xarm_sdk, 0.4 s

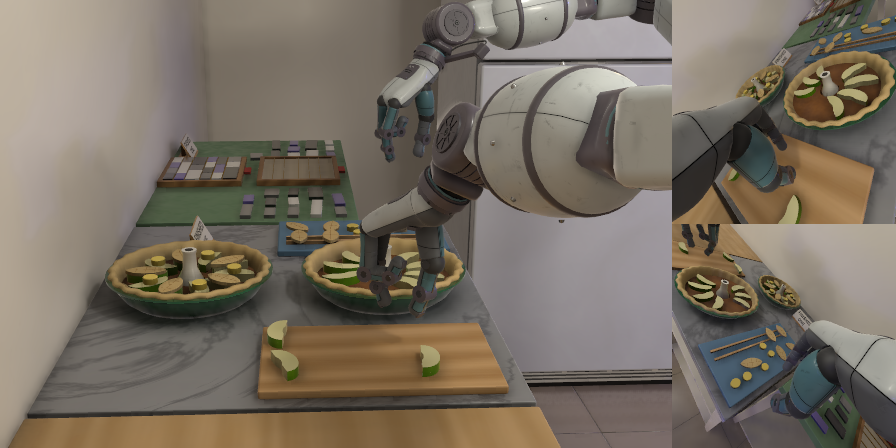R 595 -528 144, 0 0 -100, 87 49 0, 27, tips 21 25 153, 22 91 155, 9 55 93. L 676 26 73, -1 -1 -100, -77 64 0, 16, tips 21 -32 153, 23 -83 155, 9 -54 92. Camera 825 1078 513, -6 -95 -30, -100 6 0
right.set_servo_cartesian([595.3, -527.8, 143.7, -179.9, -0.2, 119.4])
right.set_gripper_position(193)
right.move_thumb(21.3, 25.4, 153.2)
right.move_index(21.7, 91.1, 154.8)
right.move_middle(8.8, 54.6, 92.6)
left.set_servo_cartesian([676.3, 26.1, 72.9, 179.9, -0.5, -130.0])
left.set_gripper_position(116)
left.move_thumb(21.0, -32.1, 152.7)
left.move_index(23.1, -83.3, 154.7)
left.move_middle(8.9, -54.3, 92.5)

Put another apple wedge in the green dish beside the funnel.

right.set_servo_cartesian([594.7, -528.4, 143.9, -179.8, -0.2, 119.4])
right.set_gripper_position(192)
right.move_thumb(21.4, 25.5, 153.2)
right.move_index(21.6, 90.9, 154.8)
right.move_middle(8.8, 54.6, 92.7)
left.set_servo_cartesian([651.0, 106.3, 64.4, 179.9, 0.2, -104.6])
left.set_gripper_position(120)
left.move_thumb(21.1, -31.9, 152.8)
left.move_index(23.1, -83.3, 154.6)
left.move_middle(8.9, -54.5, 91.8)
